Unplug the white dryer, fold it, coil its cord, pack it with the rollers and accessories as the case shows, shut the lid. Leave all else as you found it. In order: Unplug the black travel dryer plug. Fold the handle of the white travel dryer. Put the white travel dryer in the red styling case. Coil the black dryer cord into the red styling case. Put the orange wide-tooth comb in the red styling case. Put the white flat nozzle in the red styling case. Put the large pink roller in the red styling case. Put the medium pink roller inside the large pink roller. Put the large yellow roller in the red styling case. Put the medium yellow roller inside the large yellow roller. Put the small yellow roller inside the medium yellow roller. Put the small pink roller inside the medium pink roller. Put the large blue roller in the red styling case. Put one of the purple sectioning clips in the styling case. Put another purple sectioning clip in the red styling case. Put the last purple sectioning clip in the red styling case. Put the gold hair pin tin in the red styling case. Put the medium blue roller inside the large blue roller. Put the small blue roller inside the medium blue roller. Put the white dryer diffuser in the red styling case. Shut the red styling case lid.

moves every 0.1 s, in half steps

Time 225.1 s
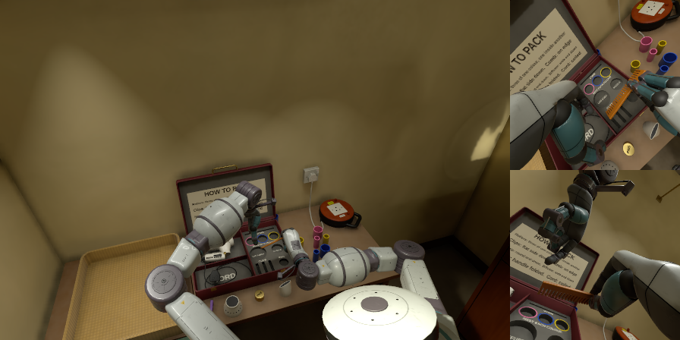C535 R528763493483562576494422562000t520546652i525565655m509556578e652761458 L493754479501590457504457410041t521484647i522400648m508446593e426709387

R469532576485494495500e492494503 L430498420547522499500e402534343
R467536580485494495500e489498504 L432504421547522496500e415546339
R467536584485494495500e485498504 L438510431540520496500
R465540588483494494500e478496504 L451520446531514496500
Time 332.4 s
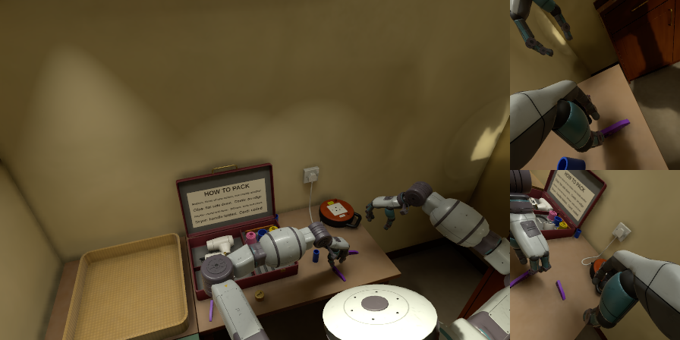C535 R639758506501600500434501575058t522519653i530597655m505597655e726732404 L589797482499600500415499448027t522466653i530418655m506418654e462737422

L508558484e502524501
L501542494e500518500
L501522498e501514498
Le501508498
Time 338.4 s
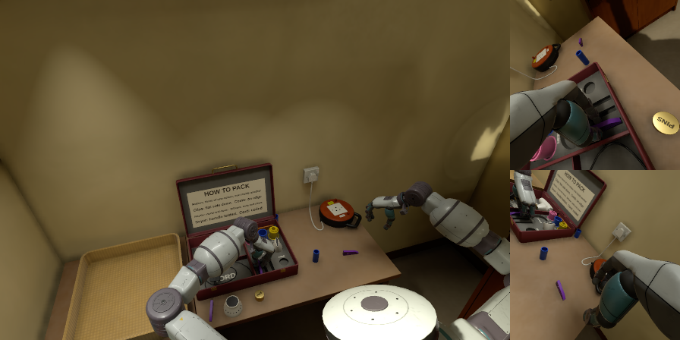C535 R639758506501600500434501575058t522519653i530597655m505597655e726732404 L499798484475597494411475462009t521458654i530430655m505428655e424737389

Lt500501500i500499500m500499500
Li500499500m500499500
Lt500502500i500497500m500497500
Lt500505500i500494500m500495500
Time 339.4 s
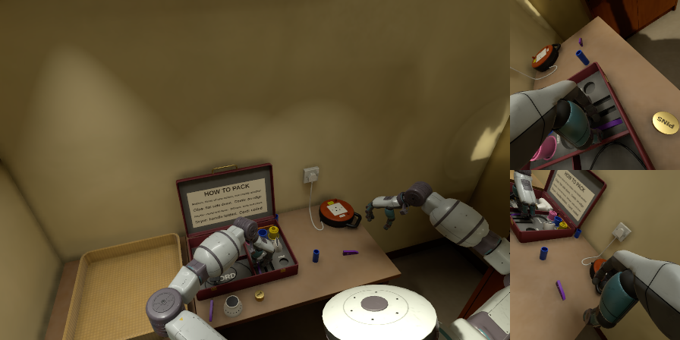C535 R639758506501600500434501575058t522519653i530597655m505597655e726732404 L499798484475597494411475462017t522461653i530424655m505423655e424737389

R539494511 L516454504500494500500e506474510
R558492518502500501500 L550446512502482496500e516468521
R570494522 L588454522503468495500t500500501e529472537
R563502521 L614466528504458493500e540478549
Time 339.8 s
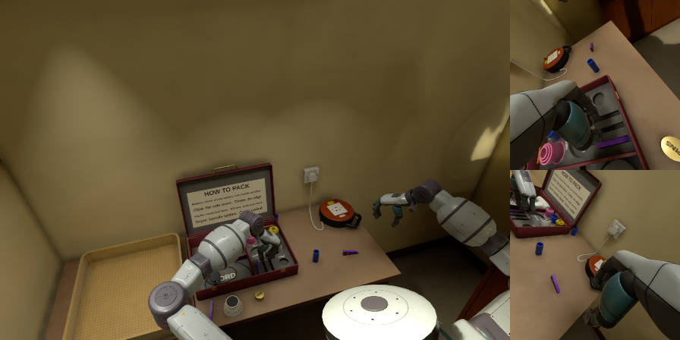C535 R648756509501600500434500575058t522519653i530597655m505597655e728731401 L507789485478597492415477454017t522461653i530424654m505423655e427731393

R550510516500502500500 L623476531504454491500e548476555
R529508510 L627482532504454491500e555476559
R510502503500500500500 L628486531507452490500e560478559
L628488531509452491500
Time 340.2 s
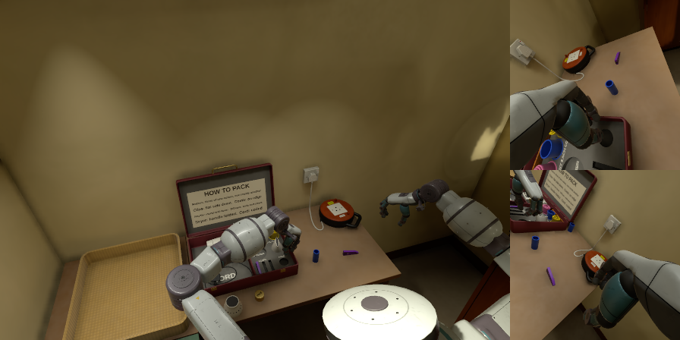C535 R657758511500600500435500576058t522519653i530597655m505597655e729732399 L534784491486598488434482427017t522461654i530424654m505423655e440726406

L629492529510452494500
L631496530510452494500e588482566
L632498531510452494500e602484569
L631502530511452496500e612488567
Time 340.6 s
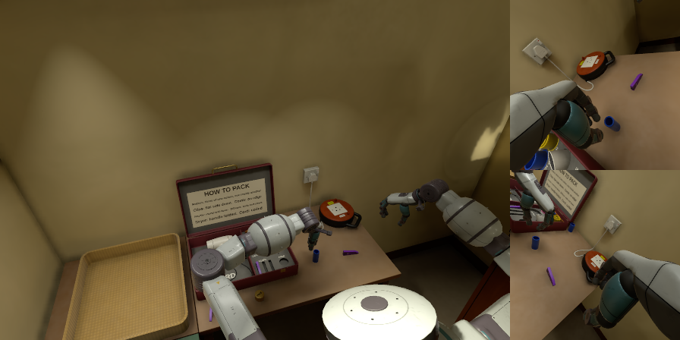C535 R657758511501600500435500576058t522519653i530597655m505597655e729732399 L565783498496599490468490406017t522460654i530424654m505423655e459722419

L631510530511452496500e624490565
L624514529511454496500
L614520526510456498500
L589530520509466500500e609510537
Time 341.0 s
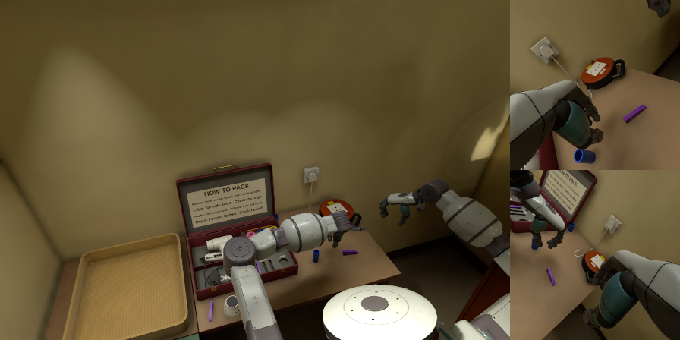C535 R657758511501600500435500576058t522519653i530597655m505597655e729732399 L592785503501600496501496400017t522460654i530424654m505423655e485722431

L563536513506478501500
L530524508504488500500
L508510502
hold
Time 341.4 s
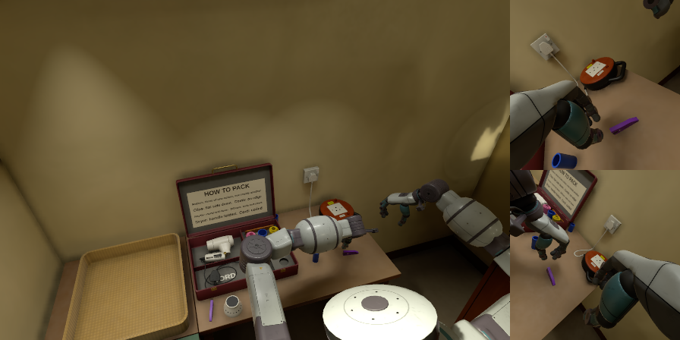C535 R657758511501600500435500576058t522519653i530597655m505597655e729732399 L600790505501600499512499401017t522460654i530424654m505423655e496724434

hold
L523516503501500503500t500501500i500499500m500499500
L547532505t500505500i500495500m500496500e544538511
L551554505501502503500m500495500e548576511
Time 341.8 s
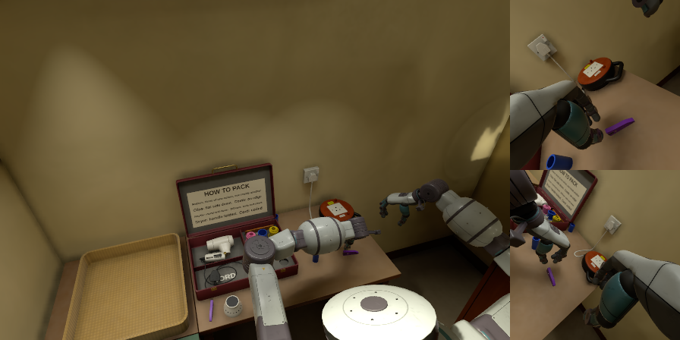C535 R657757511501600500435500576058t522519653i530597655m505597655e729732399 L605793506500600499512499401019t522462654i530422654m505422655e501728435

L536566505e535596506
L518560504e520572501
L506546501500500500500e512542499
L502520501
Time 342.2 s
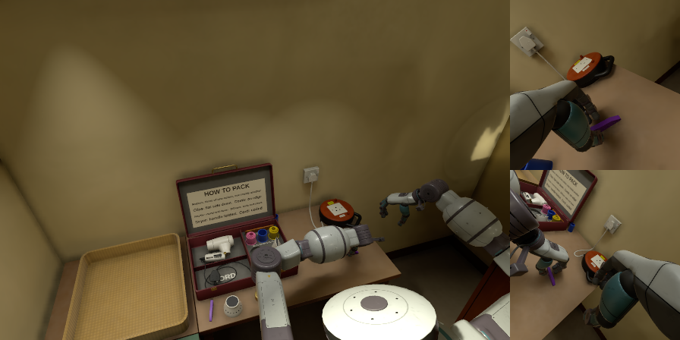C535 R656757512501600500435500576058t522519653i530597655m505597655e729732399 L610805507499600499511499401026t522465654i530419654m505418655e506742436

hold
hold
hold
Lt500496500i500501500m500502500
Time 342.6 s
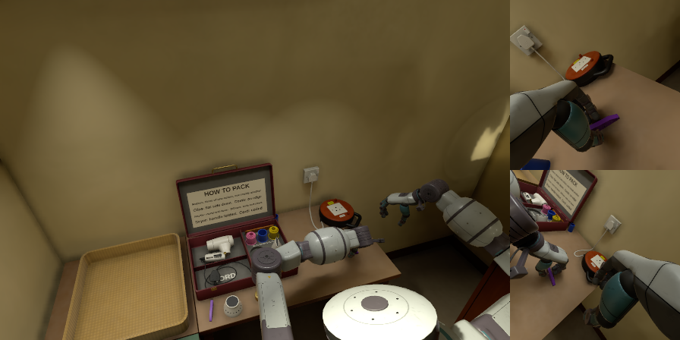C535 R657758511501600500435500576058t522519653i530597655m505597655e729731399 L610806506499600499511499401026t521465654i530419654m505418655e506743435

Lt500493500i500504500m500505500
Lt500493500
Lt500494500i500504500m500505500
Lt500494500i500504500m500505500
